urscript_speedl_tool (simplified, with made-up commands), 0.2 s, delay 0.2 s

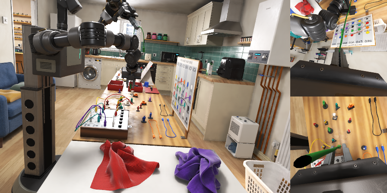R -68 224 1181, -4 87 50, 100 0 8, 24. L -60 -116 1161, 57 71 -41, 58 0 81, 2. Base. Camera 1215, 2 23 97, 100 -10 0

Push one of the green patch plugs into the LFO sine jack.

right: speedl(in_tool([-0.001, 0.001, 0.000, 0.00, 0.00, 0.00]), a=5)
right: rq_move(199)
left: speedl(in_tool([0.000, 0.000, 0.000, 0.00, 0.00, 0.00]), a=5)
left: rq_move(255)
set_base([0.000, 0.000, 0.00])
